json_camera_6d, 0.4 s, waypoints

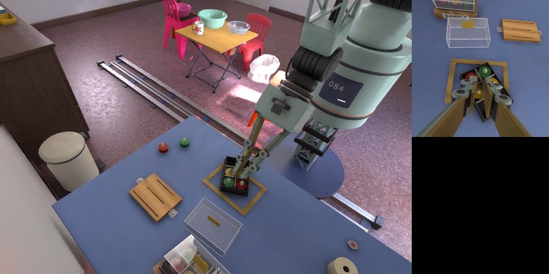R 111 91 660, -46 82 33, -67 -57 48, 15. Camera 588, 6 -69 -72
{"arm": {"position": [0.111, 0.091, 0.660], "rotation": [-0.580, 0.002, -0.814, -0.672, -0.566, 0.477], "gripper": 0.015}}

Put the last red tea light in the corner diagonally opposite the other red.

{"arm": {"position": [0.102, 0.073, 0.648], "rotation": [-0.583, 0.010, -0.812, -0.672, -0.568, 0.476], "gripper": 0.015}}
